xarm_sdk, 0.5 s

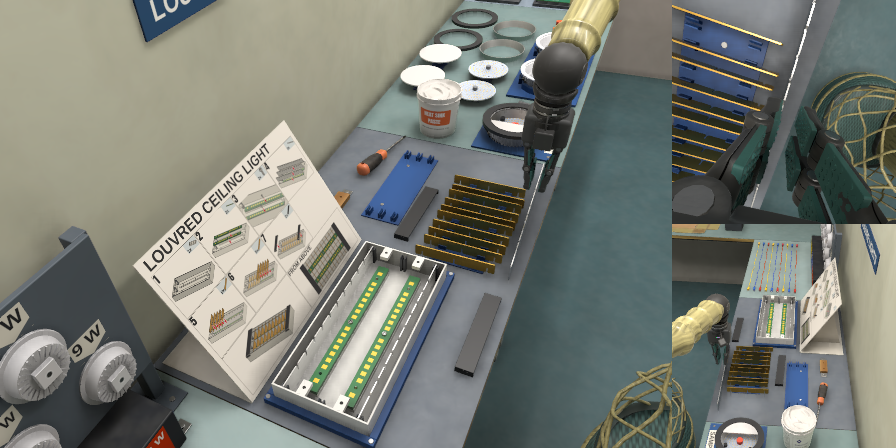R 497 -219 118, 1 0 -100, -100 9 -1, 16. Camera 515 742 812, 31 -69 -66, -94 -34 -8
arm.set_servo_cartesian([496.6, -218.7, 118.5, -179.6, 0.1, -95.2])
arm.set_gripper_position(121)

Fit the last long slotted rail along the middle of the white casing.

arm.set_servo_cartesian([499.2, -210.2, 66.9, -179.6, 0.1, -95.2])
